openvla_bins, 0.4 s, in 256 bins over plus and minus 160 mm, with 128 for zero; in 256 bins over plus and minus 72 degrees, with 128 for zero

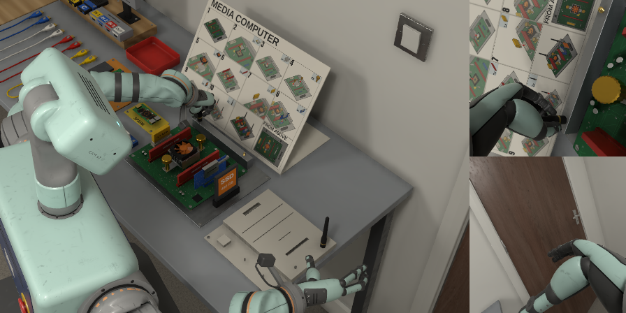R 183 197 1270, 34 -39 86, 94 16 -30, 81, tips 13 -10 103, 18 89 104, 3 90 105. L -92 -112 1838, -20 41 89, -86 36 -36, 9, tips 13 -28 105, 18 -51 105, 3 -49 105. Base. Camera 1306, 1 -69 -72

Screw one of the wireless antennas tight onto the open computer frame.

128 128 128 128 128 128 255 128 128 128 128 128 128 128 128 128 127 128 129 127 153 154 0 130 115 123 127 137 124 129 133 126 128 128 128
